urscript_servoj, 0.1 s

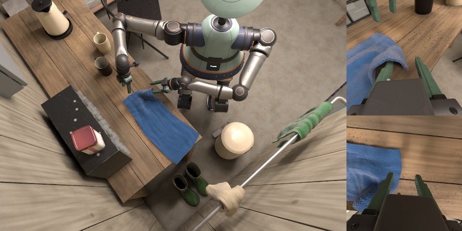R joints 100 106 -91 124 -96 94 -118, 293 -477 89, 13 -11 -99, -70 -71 -1, 46. L joints 72 -16 -100 86 -131 28 -152, 257 -344 40, -2 -86 -52, -100 2 0, 46. Torso joints 252. Camera 813 -138 1224, -32 -5 -95, -10 99 -2
servoj([1.7493, 1.8470, -1.5862, 2.1596, -1.6703, 1.6359, -2.0588]) # right
rq_move(109) # right
servoj([1.2633, -0.2852, -1.7425, 1.4959, -2.2837, 0.4901, -2.6473]) # left
rq_move(108) # left
set_torso([0.252])

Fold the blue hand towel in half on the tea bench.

servoj([1.7489, 1.8488, -1.5863, 2.1617, -1.6725, 1.6338, -2.0610]) # right
servoj([1.3597, -0.2574, -1.7191, 1.6107, -2.1912, 0.5560, -2.6484]) # left
